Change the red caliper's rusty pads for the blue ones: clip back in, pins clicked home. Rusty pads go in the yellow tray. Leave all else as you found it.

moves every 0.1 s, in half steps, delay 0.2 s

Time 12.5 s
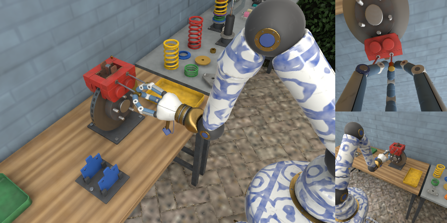C544 R477630400417500556459433439015t500484646i513510647m487507646e546551353

Rt500497500m496503500
R502500499
R511500494i500499500
R520498487
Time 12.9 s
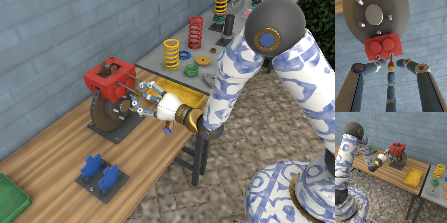C544 R477630400417500556459433439029t500478646i519512646m481511646e546551353

R533496477499500498500
R542492472499500494500t500496500i503502500m497502500
R534478479495498475500t500491500i508505500m493504500
R521464488492498456500
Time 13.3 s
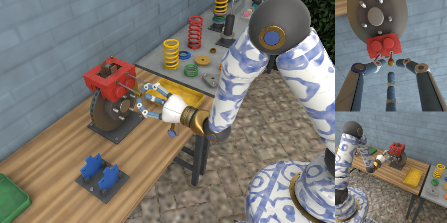C544 R483629396417502556457433439029t500477646i519511646m480512646e549548351

R517456493489496447500
R515456494490492444500
R511458496490488444500i501500500
R512462498489486442500
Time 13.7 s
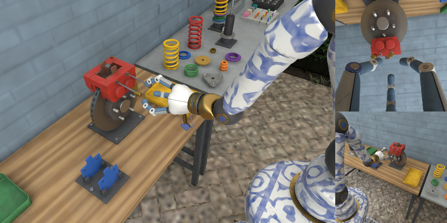C544 R487622394421532552439447441045t500469646i527516646m474515646e573532339

R511466499489484442500
R512470500487484443500
R511474503486482446500
R508476502486480446500
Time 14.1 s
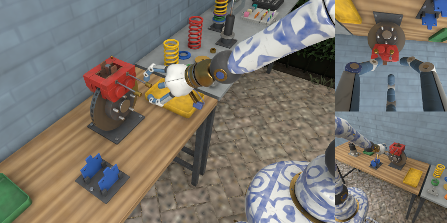C544 R490616393435565540429469436046t500469646i527515646m474515646e587528333

R505480502484480447500
R505482504482480446500
R505484504480480447500
R503486505479478450500
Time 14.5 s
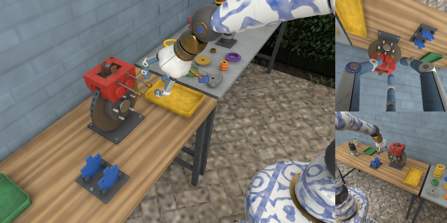C544 R492611394459588524431488428046t500469646i527515646m474515646e582530336

R503488505478480453500e430530555
R503492505478482455500
R503496505482486464500
R502498504486490475500
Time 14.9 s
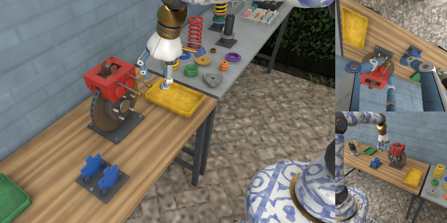C544 R493608394489599506440499420046t500469646i527515646m474515646e568535346

R501500502493494488500
hold
hold
hold
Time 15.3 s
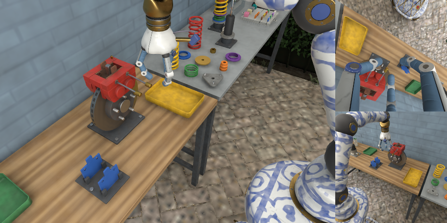C544 R494608395500600500445500417046t500469646i527515646m474515646e562539351

B502500500
B506500500
R500500500 B513500500
B521500500
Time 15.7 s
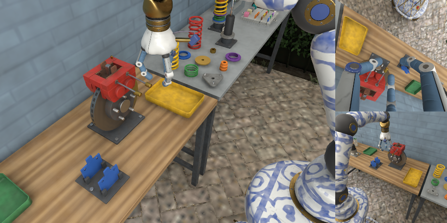C544 R493608395500600500444500417046t500469646i527515646m474515646e561539351

B528500500
B533500500
B537500500
B541500500
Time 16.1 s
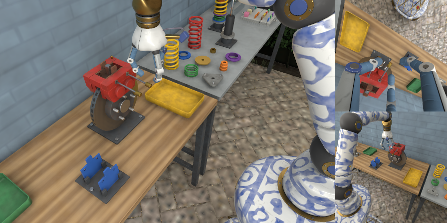C544 R484608401500600500444500417046t500469646i527515646m474515646e553539357

B543500500
B545500500
B545500500
B543500500
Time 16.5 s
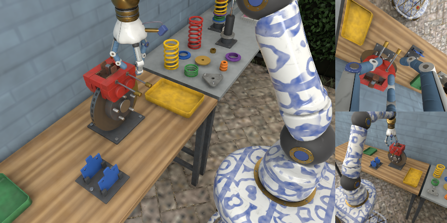C544 R470608411500600500444500417046t500469646i527515646m474515646e538539367

B540500500
B537500500
B533500500
B527500500
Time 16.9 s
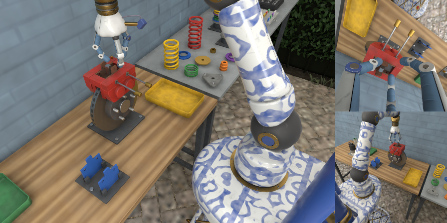C544 R456608420500600500444500417046t500469646i527515646m474515646e524539376

B520499500
B513499500
hold
hold
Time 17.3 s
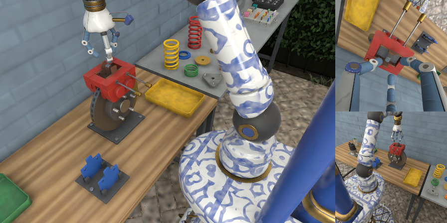C544 R448608426500600500444500417046t500469646i527515646m474515646e517539382

hold
hold
hold
hold
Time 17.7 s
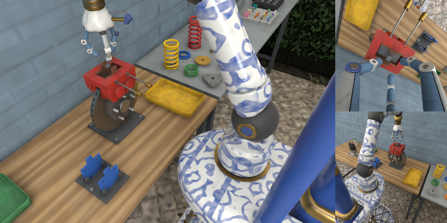C544 R448608426500600500444500417046t500469646i527515646m474515646e516539382

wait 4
R498508501i499500500m501500500
R496520500t500504499i495497498m505497498
R495534498t500501500i499500500m500500501
R493544499498500501500t500502499i496498499m503498499
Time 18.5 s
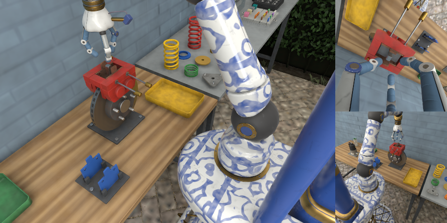C544 R448609426500600500444500417045t500469646i527515646m474515646e516539382

R495546498t500499501i502501501m498501501
R497544499t500501501i499500501m501499501
R500534500t500503501i498499501m503498501
R500524500t500504500i497498500
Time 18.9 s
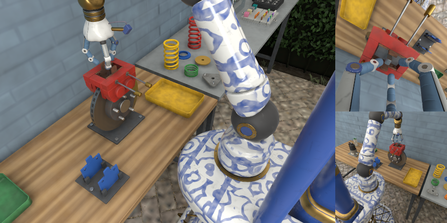C544 R447618426500600499444499417041t500471646i524514646m476514646e514541383

R500512500t500505500i496497500m505497500
R500504500t500505500i496497500m505497500
Rt500505500i496498500m505498500
Rt500499500i496498500m505497500
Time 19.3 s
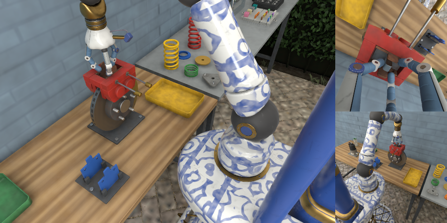C544 R447622425499600499444499417033t500475647i521512646m479512647e514541384

Ri496498500m504497500
Ri496498500m505497500
Ri496498500m505497500
Ri496498500m505497500
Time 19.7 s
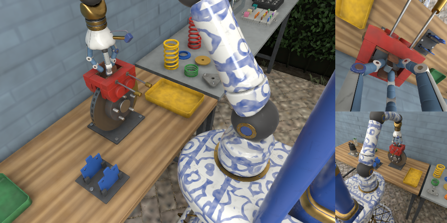C544 R447623426500600499444499417025t500475647i517510647m485509647e514541384

Ri496497500m505497500
Ri496497500m505497500
Ri496497500m505497500
Ri495498500m506497499
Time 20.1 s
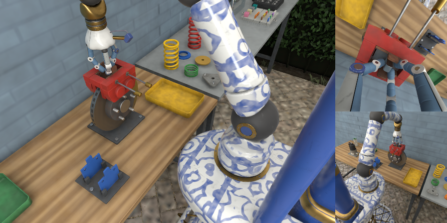C544 R447622426500600499444499417018t500475647i512507647m490505647e514541384

Ri495498500m501500499
Rt500501500i495497500
R500500500m502499499
Rt500505498i495497496m508495496
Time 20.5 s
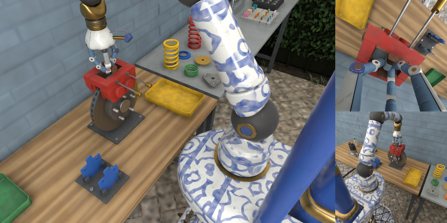C544 R447622426500600499444499417013t500474647i508505647m493504647e514541384

R500498500t500510496i490494492m513492493
R500490500t500512495i487492490m516491490
R500476500
R500454500
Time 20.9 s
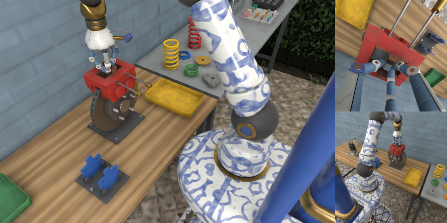C544 R447622426500600499444499417009t500476646i507503646m495503646e514541384

R501438497
R494432485
R484440468
R468464438
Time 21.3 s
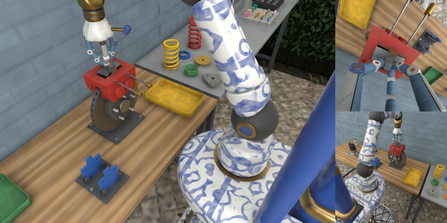C544 R446612425499600500444499417009t500476646i507503646m495503646e515540382

R453490411
R442504395
R438512388
R436524389
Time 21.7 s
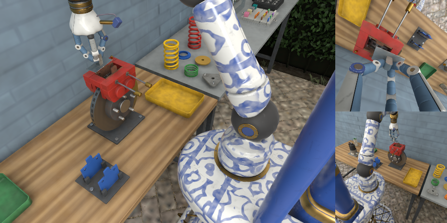C544 R439606411500600500444500417009t500476646i507503646m496503646e512540377

R438540395
R441566414500500500500
R445590434
R455612461
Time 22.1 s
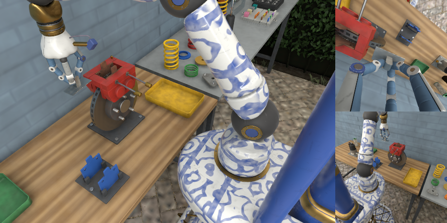C544 R426613389500600500444500417009t500476646i507503646m496503646e504544372

R464622484
R470628496
R473628501
R472628504
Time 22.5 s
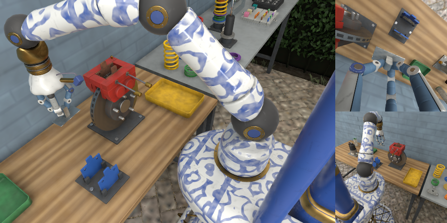C544 R417636382501600500444500417009t500476646i507503646m496503646e493553371

R473628506
R475624505e453566501
R477614504
R483594502
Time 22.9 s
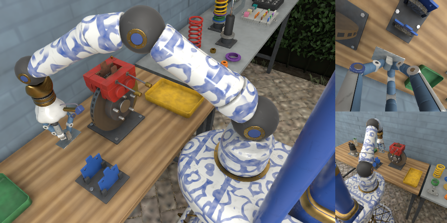C544 R412662381501600500444500417009t500476646i507503646m496503646e483566373

R491574505
R496556505
R497548504t500508497i490495494m510494494
R498538501t500503499i497498498m504498498
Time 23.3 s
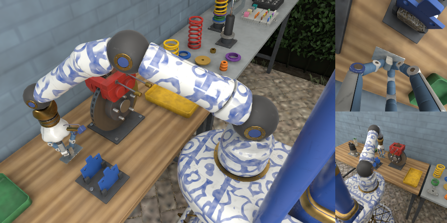C544 R409681382501600500444500417009t500476646i507503646m496503646e477577373

R500526500t500499500i501500500m499500500
R500512500t500499500i501501500m499501500
Rt500498500i501501500m498501500
Rt500498500i501501500m498501500
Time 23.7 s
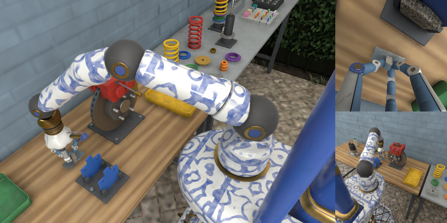C544 R408688382500600500444500417012t500474646i509503647m494503647e475580374

Rt500494500i506503500m494503500
Rt500489500i515509500m484509500
Rt500491500i516510500m482510500
Rt500496500
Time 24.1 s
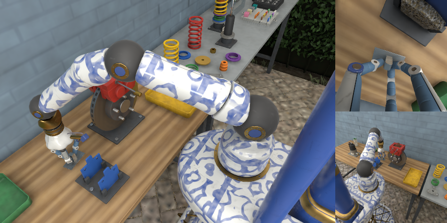C544 R408688382500600500444500417020t500470647i512505646m491505646e475580374

Rt500501500
R500498500t500503500
R500488500t500504500
R500474500t500505500
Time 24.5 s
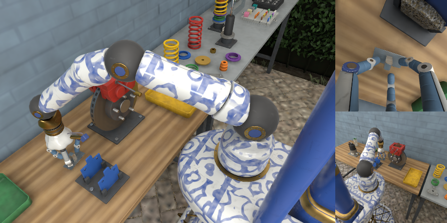C544 R408688382500600500444500417047t500464647i526514647m475514647e475580374

R503450501
R503428501500502500500i497499500m502499500
R506412499500506500500t500505500i496498500m504498500
R511404499500512500500t500505500i496498500m504498500
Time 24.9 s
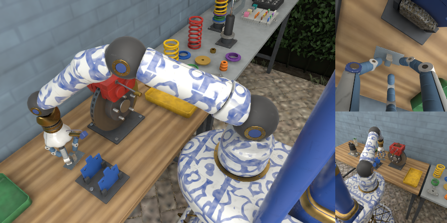C544 R408681382500600500444500417044t500469647i526515647m474515647e478574373

R518388499500518500500t500505500i496498500m504498500
R525376500499524498500t500505500i496498500m504498500
R530368500499528498500t500501500i499500500m501500500
R531366499499530498500t500504499i495497498m505497498
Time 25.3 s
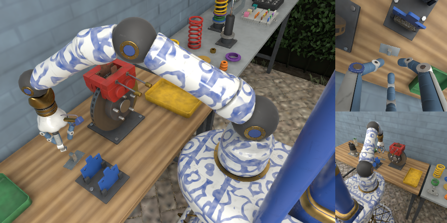C544 R411659382499600500436500423034t500475647i521512647m479512647e486561372

R531364499499530498500t500502500i498499500m502499500
R530366501499530498500t500503499i496498499m503498499
R536370512499530498500t500506498i493496497m507496497
R546378525499528498500t500501500i499499500m501499500
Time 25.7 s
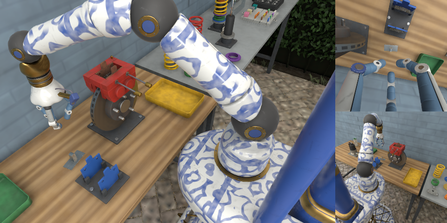C544 R417632382499600500422499438026t500478646i518511646m482511646e497549369

R561398553499522498500t500504499i495497498m505497498
R575426578499518498500t500497501i504502502m496502502
R581462597
R584488607t500497501
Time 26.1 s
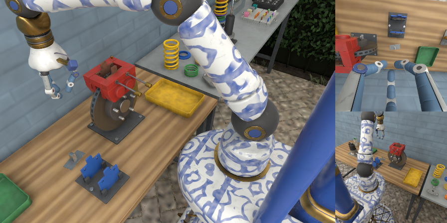C544 R428609389499600499412499453017t500482645i514508645m486508644e508540370

R581504610t500499501
R577508606502502499500
R565510590
R553510571
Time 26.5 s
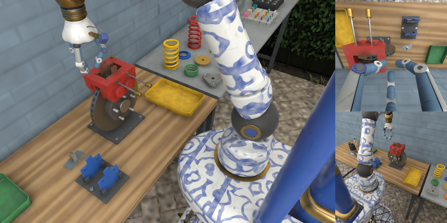C544 R445607411499600499410499456025t500479646i518510646m482510646e518536375

R533516543
R515520519
R503514505
R500506500
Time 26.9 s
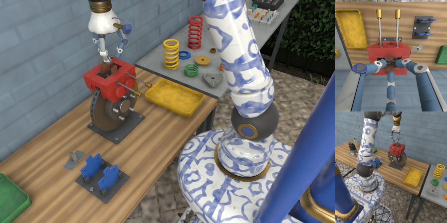C544 R454609423499600499410499456025t500479647i518510646m482510646e521536378

R500500500
hold
hold
hold
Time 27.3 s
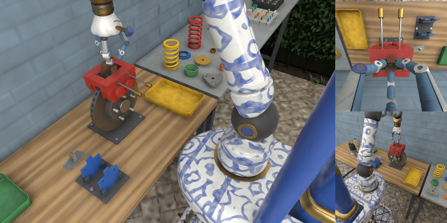C544 R454611423500600500410500456025t500479647i518510646m482510646e520536378

hold
R500510500499500498500e491504496
R500524500
R497536499
R500542500t500503500i498499500m502499500
R500538500t500505500i496498500m504498500
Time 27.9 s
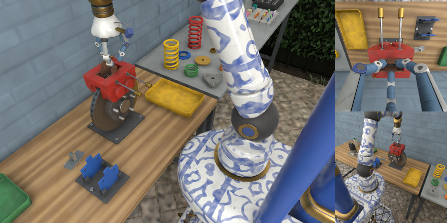C544 R454614423500600499410500456025t500479647i518510646m482510646e519537378

R500530500500498500500t500505500
R500516500t500505500i496498500m504498500
Rt500505500i496498500m504498500
Rt500505500i496498500m504498500
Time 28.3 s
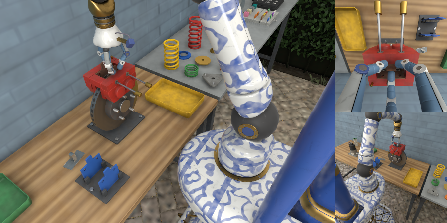C544 R454621423501600499410500456017t500484647i514509646m485509646e518537378

Rt500505500i496498500m504498500
Rt500505500i496497500m504497500
Rt500500499i496497500m499500500
Ri496497500
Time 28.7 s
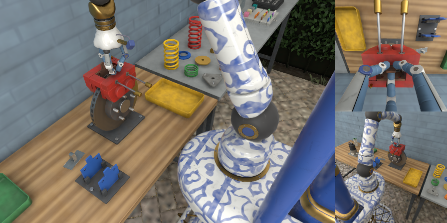C544 R454621423501600499410500456008t500489647i511506647m489507647e518537378

Rt500499499i495498499m500500499
Rt500501500i498500499m503499499
Rt500509496i489495493m513493493
Rt500516491i481490485m522487486
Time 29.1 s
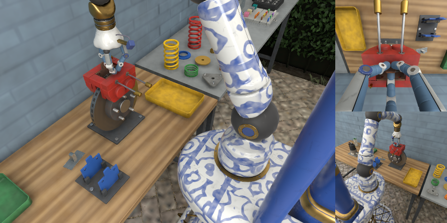C544 R454621423501600499410500456006t500489646i507503647m487507647e518537378

R500498500t500520488i475487480m527484480
R500488500
R500472500i477488482
R500448500t500517489
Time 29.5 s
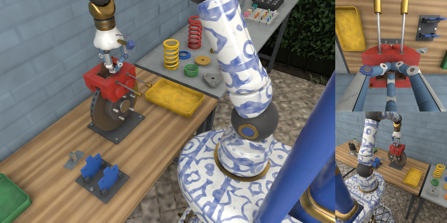C544 R454621423501600499410500456000t500493645i505502645m490506646e518537378

R500426500
R503412501
R506410503
R528428521
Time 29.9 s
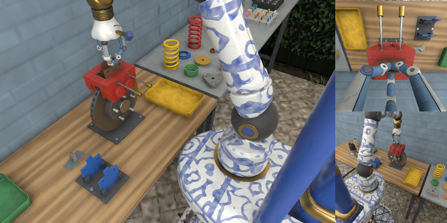C544 R454610424500600499410500456000t500493645i505502645m490506646e520536377

R555452543
R583476564
R601494575
R609506582
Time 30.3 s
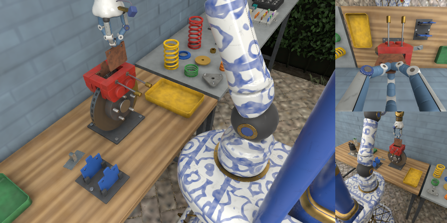C544 R461597429500600499410500456000t500493645i505502645m490506646e525534378

R609512582
R604532577503500501500
R598556569505500504500
R581586556506500506500
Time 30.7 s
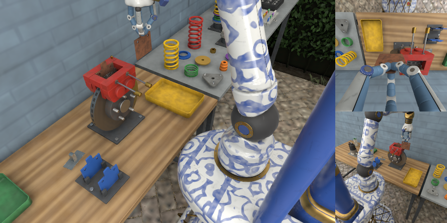C544 R483599446500600499410499456000t500493645i505502645m490506646e532533381

R562606541508500510500
R546622529510500510500
R539628522510500510500
R536630519509498511500
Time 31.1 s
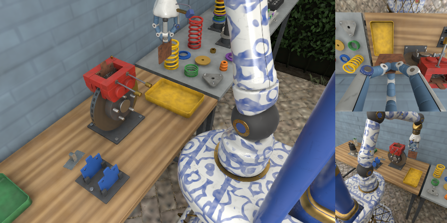C544 R499618457494600503411496456000t500493645i505502645m490506646e535533384

R536630519509498511500
R533626518509500511500
R529618516509500511500
R522598511507500508500
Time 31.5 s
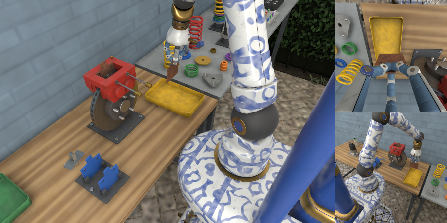C544 R507645461486599508411491454000t500493645i505502645m490506646e535537394

R513580507506500506500e498528547
R505566502
R503558501t500513492i482491487m520489487
R500544500t500505497i493497496m507496496
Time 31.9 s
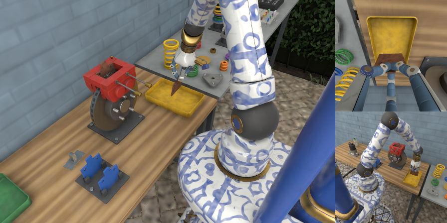C544 R511664463481598512412489454000t500493645i505502645m490506646e535543404

R499530498t500499500i501500500m499500500
R499516498t500499500i501501500m499500500
R502506499t500498500i501501500m499500500
R507506496t500498499i502501499m499501499
